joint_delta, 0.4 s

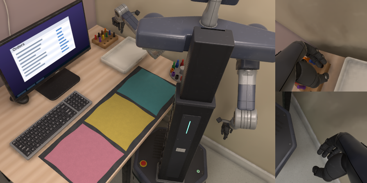R joints -5 -49 19 81 52 -21 -53, 62 -290 504, -30 1 -95, 95 0 -30, 30, tips 15 24 125, 21 69 125, 4 69 125, -12 70 122, -28 72 109. L joints 0 46 48 77 -17 -76 -28, 569 440 835, -1 -1 -100, -93 -36 1, 20, tips 15 -29 125, 24 -64 126, 6 -64 125, -10 -41 66, -21 -39 60. Torso joints 530. Base. Camera -862 182 1843, 66 6 -74, 13 -99 4

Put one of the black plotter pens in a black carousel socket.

R500500500500501500500499t500500500i500500500m500500501r500501500l501500500 L595554485343500584472501t500500500i500500500m500499500r500500500l501500500 B500500500
